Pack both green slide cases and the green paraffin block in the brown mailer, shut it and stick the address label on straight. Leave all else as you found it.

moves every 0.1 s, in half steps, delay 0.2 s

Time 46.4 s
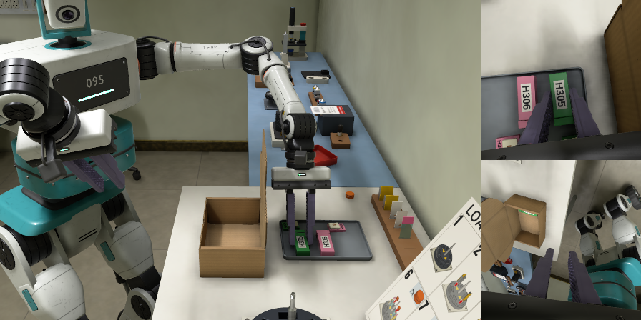C526 R445600431518580557402521501026e364573405 L535666482501593463400500496030e512580574

L503416536500490500500e495450546
L505428564500486500500
L508436582500482500500
L508442590500478502500
L508444594500476502500
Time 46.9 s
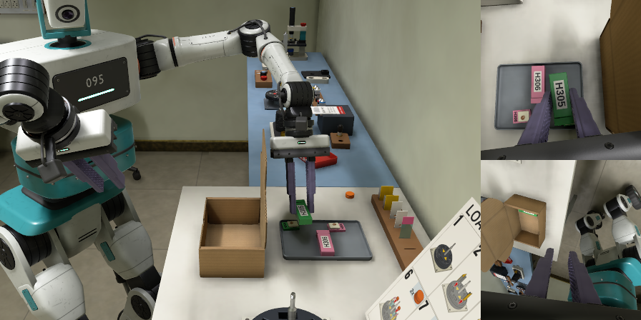C526 R445600432518580557402521501026e364573405 L536645496507592462401501483030e510570589

L506444595500476502500
L500442592502474500500
L489440588502472500500
L470440575502468502500
L450442559500464502500e467492551
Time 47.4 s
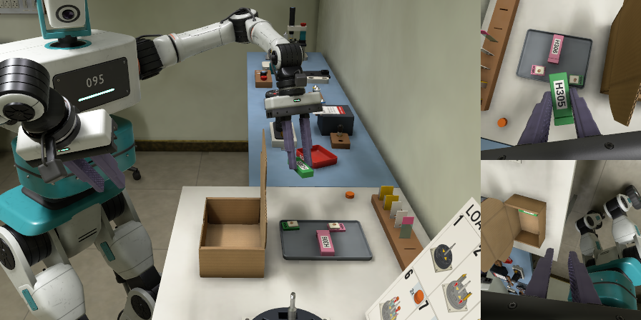C526 R445600431518580557402521501026e364573405 L536631519515592465407501462030e502568614

L432446538502462502500
L416452521502462502500
L409458504502462502500
L407464494500462502500
L409474485500462502500
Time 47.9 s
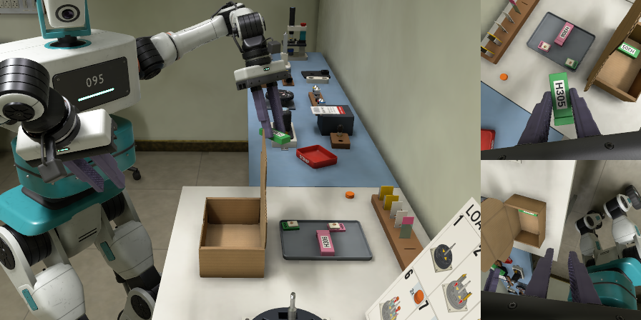C526 R445600432518580557402521501026e364573405 L515616528527592473429500430030e496564621

L417486474500462502500e506428436
L431504459502462502500
L444520446500464502500
L464540430500466500500
L482554420500466500500
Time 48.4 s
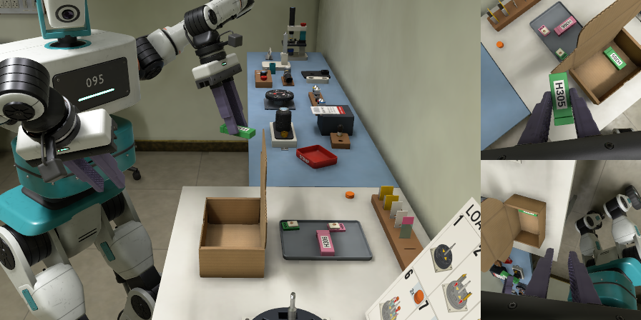C526 R445600431518580557402521501026e364573405 L497615519534593483455500411030e498546602

L494564416498468502500
L502566416498472502500e500502378
L504566416498474500500
L504566416498474498500
L504568416498474500500
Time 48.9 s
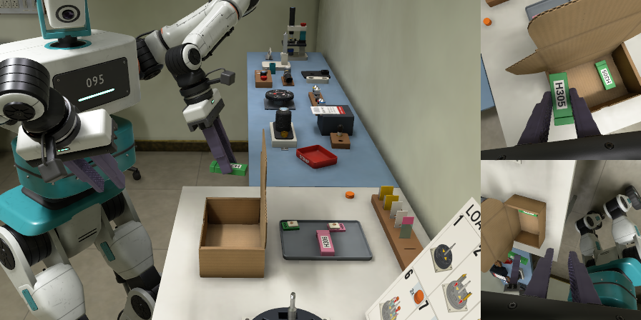C526 R445600431518580557402521501026e364573405 L494634495537593495485501401030e499543565

L505564422498476500500
L503540453498484500500
L503512483
hold
hold
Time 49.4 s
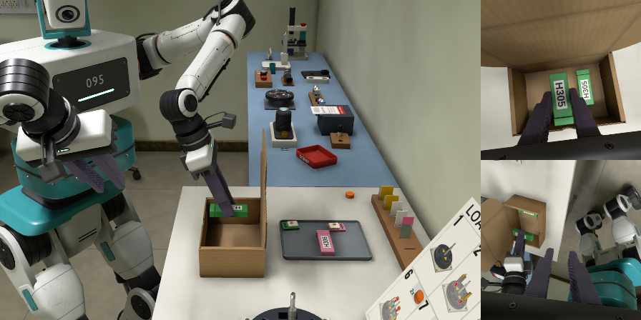C526 R445600431518580557402521501026e364573405 L495645482537593501500501400030e496552545

hold
hold
L508538500
L514576499
L514586499498502500500
L512576500
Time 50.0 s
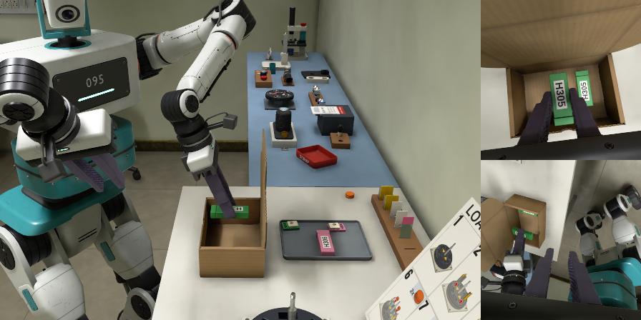C526 R445600432518580557402521501026e364573405 L496650482537593500500500400030e497556543

L509560502
L506540501
L502520500e496506491
Le495498493
hold
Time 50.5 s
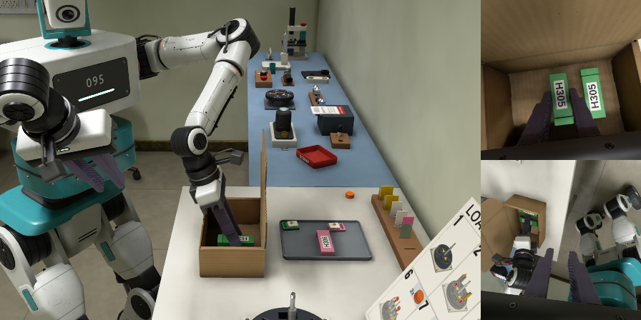C526 R445600431518580557402521501026e364573405 L499667482537593499499499400030e499564540

hold
L500500500500500500508
hold
hold
hold
hold
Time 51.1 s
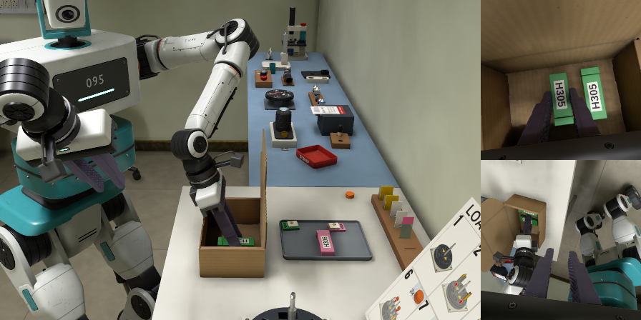C526 R445600431518580557402521501026e364573405 L499667482537593499499500400038e498564540

hold
L494454499
L486410503
L487398517
L493412536500498502500
L503444567501498506500
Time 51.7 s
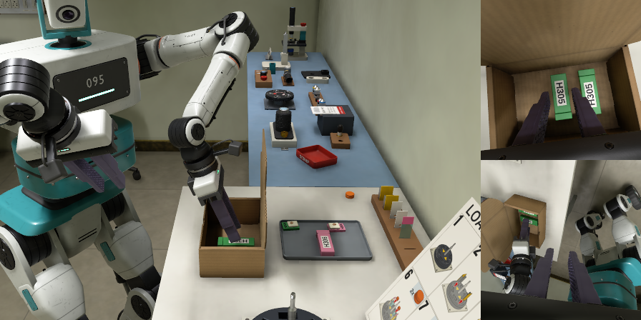C526 R445600431518580557402521501026e364573405 L497654482537593499499499400038e498555545

L512476591502498508500
L516494603502496508500e524488603
L517498605502496508500e520494610
L517498605502498508500e513502616
L519500606502498508500e506512623
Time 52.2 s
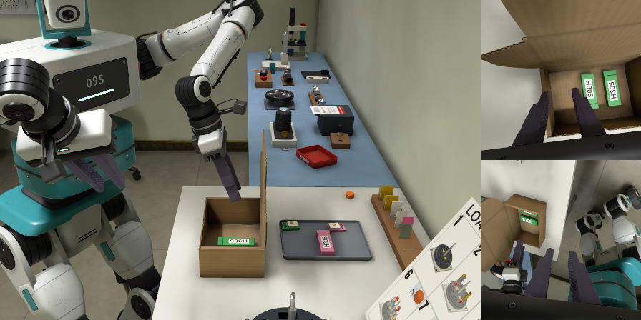C526 R445600431518580557402521501026e364573405 L499644507531595499501499400038e503549571

L523500606502496510500
L528498599500496512500e495552629
L548500580501496516500
L572502557502494520500e490556582
L586506522500494522500e501542526
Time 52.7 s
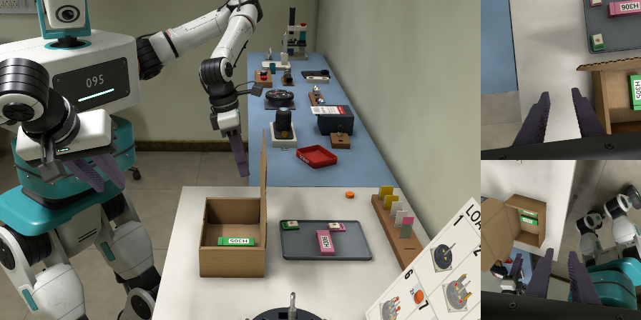C526 R445600432518580557402521501026e364573405 L507643533521598499503498400038e503559606

L587510485500494520500e516520477
L566516444501496514500e528500427
L542522414500498508500
L529524400499498504500
L522526396501498504500
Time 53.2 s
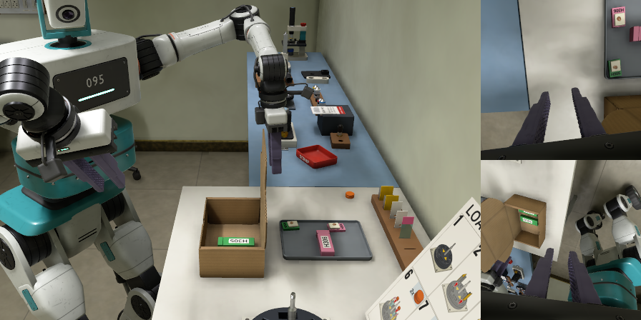C526 R445600432518580557402521501026e364573405 L526646529504600500508500400038e507565598

L520526394
L517524401498500502500
L510514437
L502506477
L499500494
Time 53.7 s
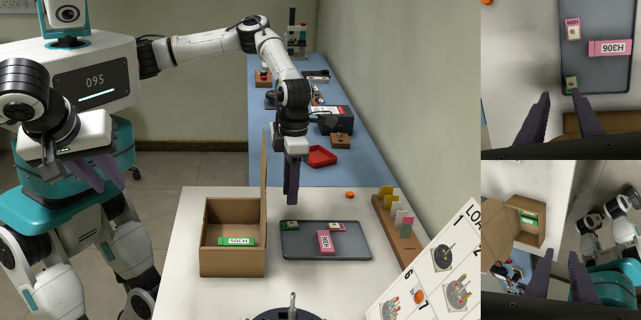C526 R445600431518580557402521501026e364573405 L532653502499600501509501400038e510568572

hold
L500504498500498500497
L502526498
L501548496500498500500
L501552496500498498500
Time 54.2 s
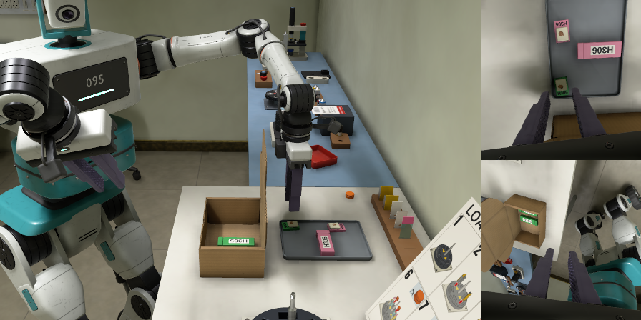C526 R445600431518580557402521501026e364573405 L532655501500600500510500400038e510570571

L502544498
L500532500
L500524500
L500514500
hold
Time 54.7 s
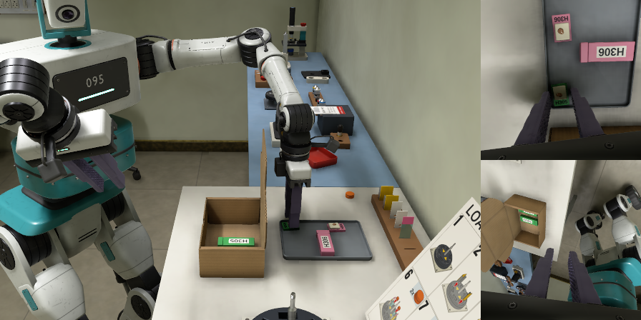C526 R445600431518580557402521501026e364573405 L532665501500600500511500401035e511575569

hold
L500500500500500500484
hold
hold
hold
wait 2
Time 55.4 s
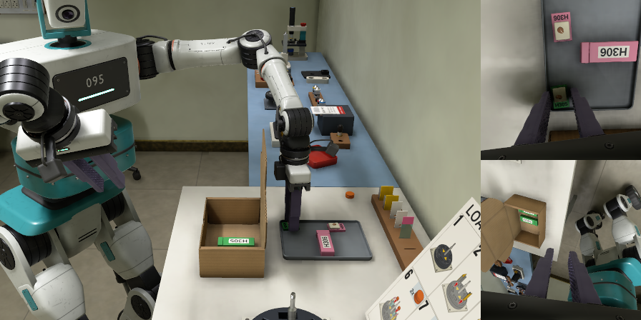C526 R445600431518580557402521501026e364573405 L532667501501600500511500401021e511575569

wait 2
L500466502e497478507
L498434511e496460519
L490426533
L481440559
L479452578500502500500
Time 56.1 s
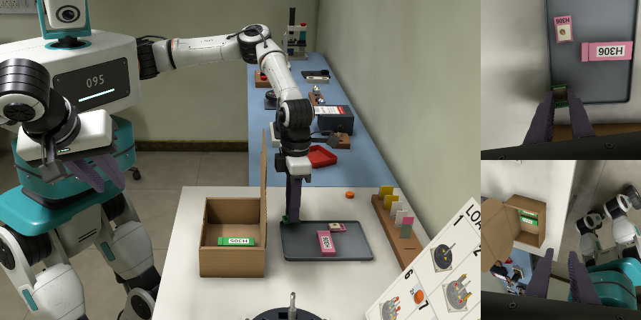C526 R445600431518580557402521501026e364573405 L531657503501600500511500401021e510568574

L476462586500504498500
L473466589
L471468589502502500500
L456466578502504500500
L442466558502506498500
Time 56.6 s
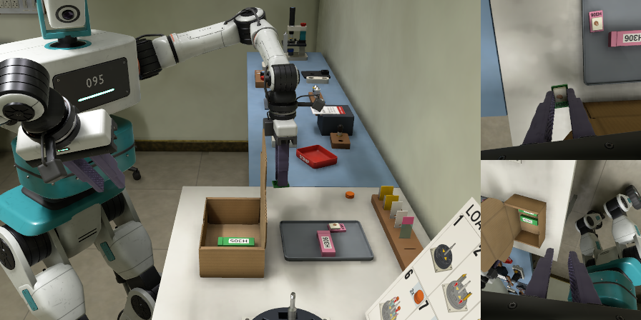C526 R445600431518580557402521501026e364573405 L524644527503600499509499400021e506564600

L427470521504506497500e486484523
L417478484504506497500e499472484
L421490450502504498500e510468447
L433500432502504498500e515468422
L449508418e516472403
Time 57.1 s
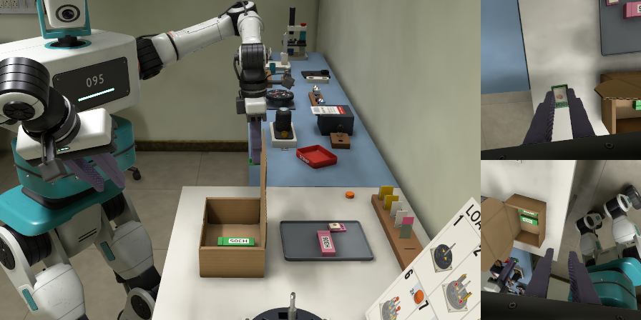C526 R445600431518580557402521501026e364573405 L504638529507600499504499400021e504560604

L460514410500502500500e512480396
L463518407
L465518407498504498500
L465518407
L469516414
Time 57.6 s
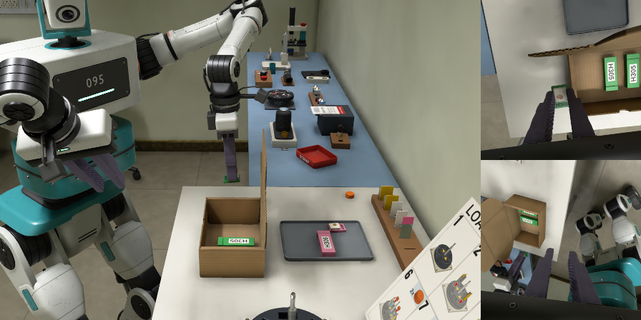C526 R445600431518580557402521501026e364573405 L493641505508600500501500400021e506555575

L480510449500502500500
L493504483
hold
hold
L504538499498500498500
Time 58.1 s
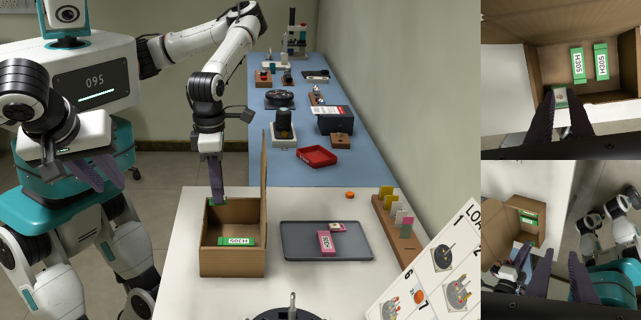C526 R445600432518580557402521501026e364573405 L488644493508600500499500400021e505556562

L506574499
L504586501e509536482
L504578501e507534484
L502560502e504526487
L502540500
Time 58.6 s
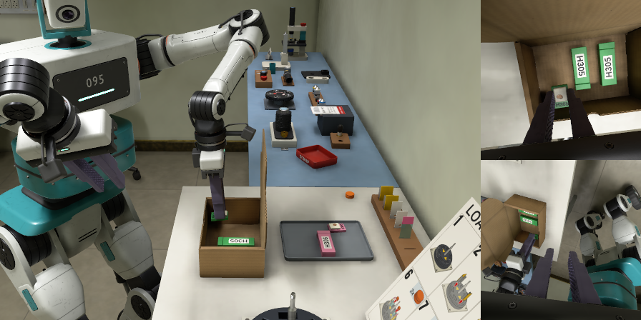C526 R446600431518580557402521501026e364573405 L489659493509600500499500400021e506564558

L502520500
hold
hold
hold
L500498500500500500508
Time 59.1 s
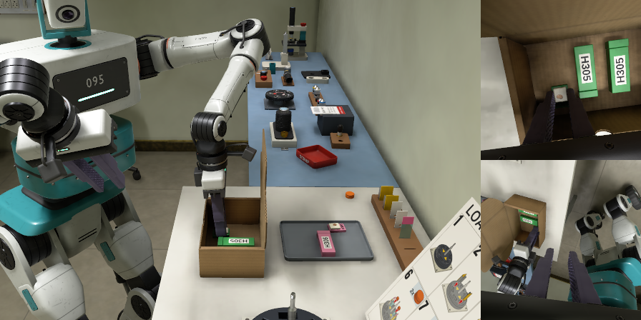C526 R445600431518580557402521501026e364573405 L489666493509600499499499400021e507566557

hold
L500500500
hold
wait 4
R515506493495502503500 L498456500
R528512486487506505500 L496412501500502500500
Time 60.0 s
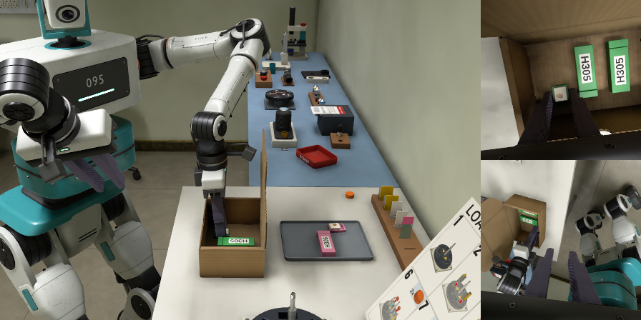C526 R445600431518580557402521501026e364573405 L489666493509600499499499400029e507566557

R532512486485508505500 L499396504500508500500
R534512485485506507500 L502402508500514500500
R534514485485506507500 L506424511500524500500
R534514485485508505500 L511446516500532500500
R533514483487508505500 L514460518500534500500
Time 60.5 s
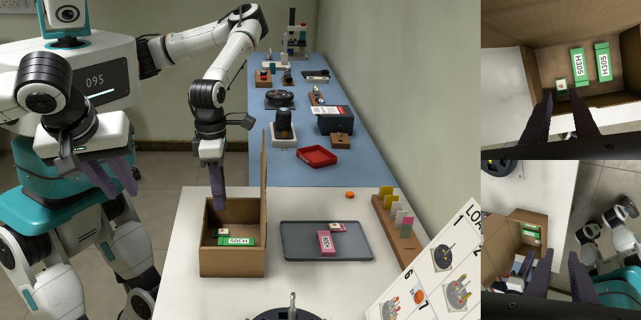C526 R454603428516588545401515504026e373570406 L489642495509600498488499401029e505555566

R531514484487506505500 L516466517500536498500
R531514484485506505500 L515468515500536498500
R534512485485508505500 L514470518500536498500e498492533
R534510485485508507500 L514470518500536498500
R531512484485506507500 L514468518500534500500
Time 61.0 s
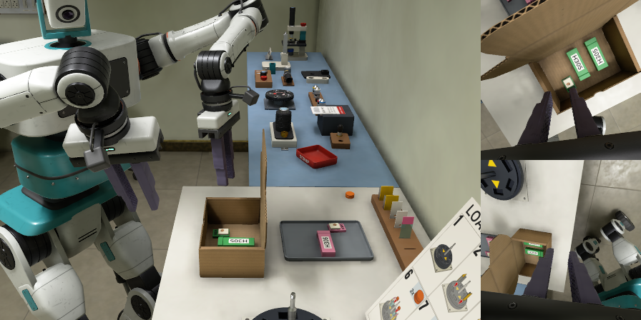C526 R462607424514593534401512508026e383567408 L493633499509599494459499409029e506554576

R531512484485506505500 L514470518500534500500
R531512484485508505500 L516472517500536498500
R534512485485508505500 L516474517500536498500
R534512485485506505500 L518478517500536498500
R531512484485506505500 L520480517500536498500
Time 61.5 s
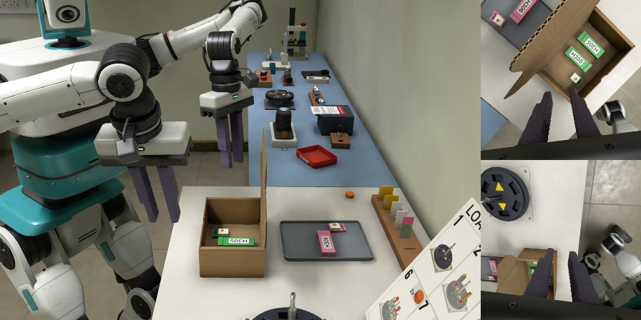C526 R471610419510598520401507514026e394564413 L497625504508599491431499428029e506554585

R531512484485506505500 L520484518500536500500
R531512484485508505500 L522486520500536500500
R532510486485508505500 L524488520500534498500
R531510484485506505500 L524492520500534498500e497506527
R531510484485506507500 L526494519500536498500
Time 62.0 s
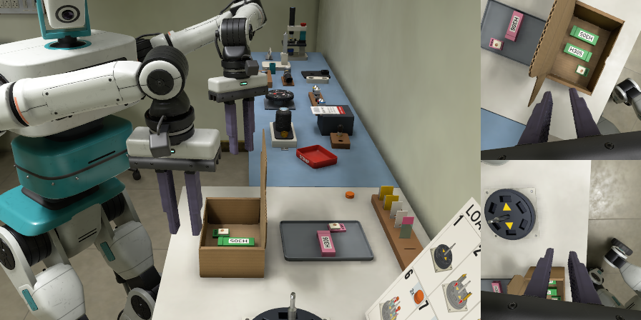C526 R480613415505600505402504520026e405563420 L503620509505599488410499456029e506557593

R532512486487506507500 L528496519500536498500
R534512485485506505500 L529500521500536500500
R533512483485508505500 L531502520500536500500
R529510484487506505500 L528504519500534498500
R518506490491504504500 L519502513500520498500
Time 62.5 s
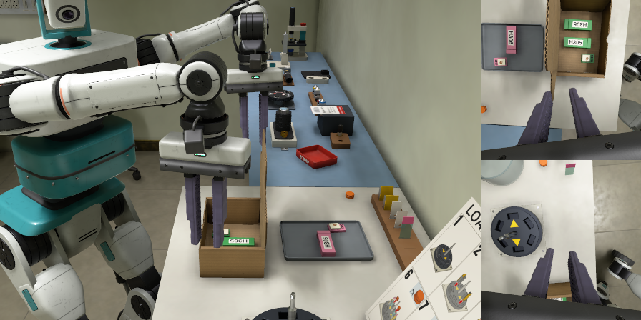C526 R489616411499600492403501525026e419563431 L510619514501599486401500488029e506561599

hold
hold
L498500498500500500500
L500502498
L501500496 B499500502
